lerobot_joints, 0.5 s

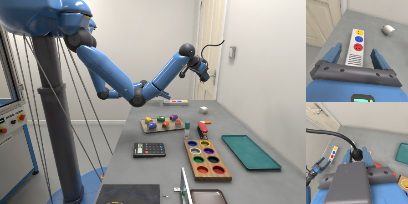R joints 12 37 102 31 -93 -7, 709 -228 307, 70 38 -61, 29 -92 -25, 34. L joints 4 5 99 22 -44 156, 659 200 79, 87 -20 -45, -22 -98 0, 90. Torso joints 653. Base. Camera 185 -1046 461, 25 92 -31, 96 -27 -1
{"right_j1.pos": 11.6, "right_j2.pos": 36.6, "right_j3.pos": 102.3, "right_j4.pos": 31.0, "right_j5.pos": -93.3, "right_j6.pos": -7.0, "right_grip.pos": 37, "left_j1.pos": 4.2, "left_j2.pos": 5.0, "left_j3.pos": 99.1, "left_j4.pos": 21.8, "left_j5.pos": -44.0, "left_j6.pos": 156.3, "left_grip.pos": 96, "t1.pos": 652.8, "forward.pos": 0.0, "left.pos": 0.0, "turn_left.pos": 0.0}

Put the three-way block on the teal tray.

{"right_j1.pos": 11.7, "right_j2.pos": 36.5, "right_j3.pos": 102.2, "right_j4.pos": 31.1, "right_j5.pos": -93.1, "right_j6.pos": -7.1, "right_grip.pos": 26, "left_j1.pos": 3.5, "left_j2.pos": 7.7, "left_j3.pos": 90.0, "left_j4.pos": 24.5, "left_j5.pos": -38.1, "left_j6.pos": 152.7, "left_grip.pos": 96, "t1.pos": 652.8, "forward.pos": 0.0, "left.pos": 0.0, "turn_left.pos": 0.0}
